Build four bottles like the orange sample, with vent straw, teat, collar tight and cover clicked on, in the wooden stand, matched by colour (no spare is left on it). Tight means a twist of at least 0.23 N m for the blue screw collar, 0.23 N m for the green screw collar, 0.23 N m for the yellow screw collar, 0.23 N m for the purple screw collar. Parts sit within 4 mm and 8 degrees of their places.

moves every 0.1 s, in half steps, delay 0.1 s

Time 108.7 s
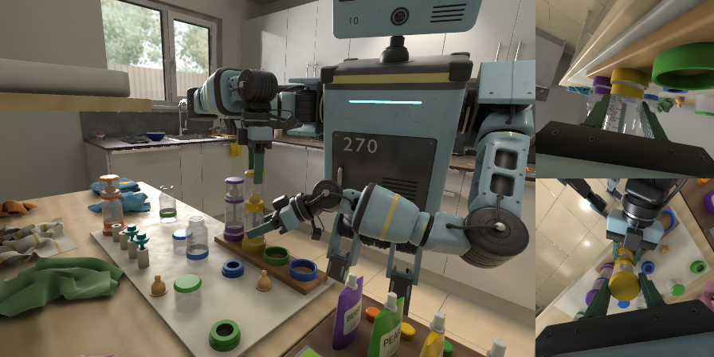C515 R494545416500600500526500403048e450500477 L492575416415550519479500402050e607556371

R500542500
R500532500
R500524500
R500522500
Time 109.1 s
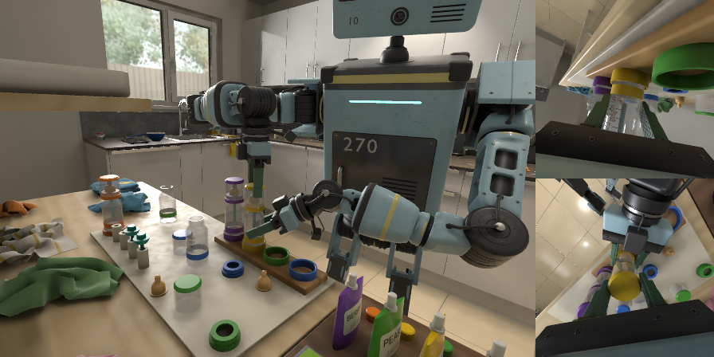C515 R494552416500600500526499403049e450504479 L492575416415549519479500402050e607556371

hold
hold
R497512500
R499506502
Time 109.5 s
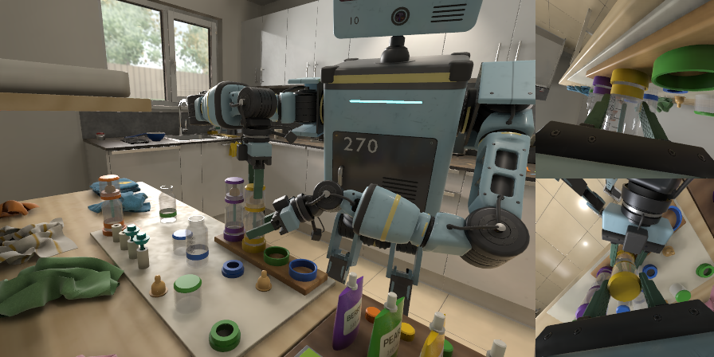C515 R494553416500600500525500403049e450504479 L493575416415549518479500402050e608557372

R499500502
R499494502
hold
R500494500
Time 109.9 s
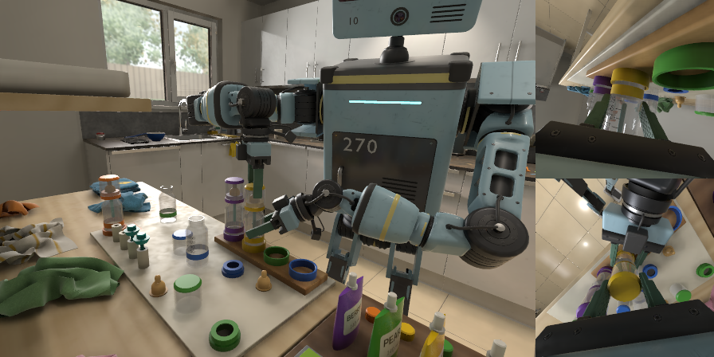C515 R494552416500600499525499403050e450504479 L492575416415549519479500402050e607557371

hold
hold
R500498500503498500514
hold
hold
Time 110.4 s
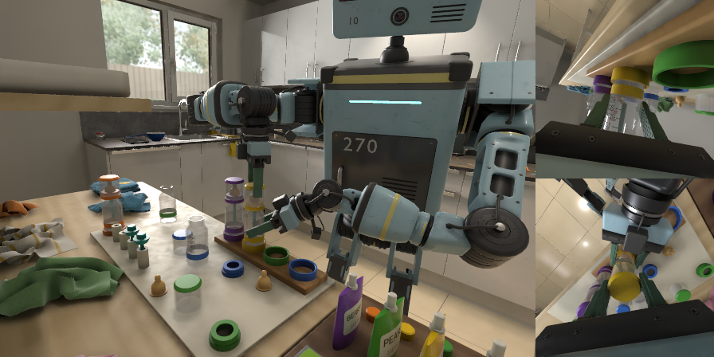C515 R494552416500600500526500403050e450504479 L492575416415549519479500402050e607556371

R500498500500500500500
hold
hold
R500498500 L500500500500500500522
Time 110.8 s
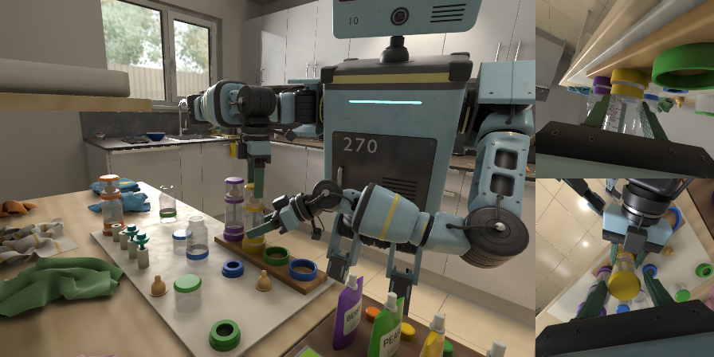C515 R494552416500600500526500403064e450504479 L492575416415550519479500402050e607556371

R500482500
R498462503e499476502 L501500498
R488438509500498500500 L512494497
R472426519500494500500 L526484493
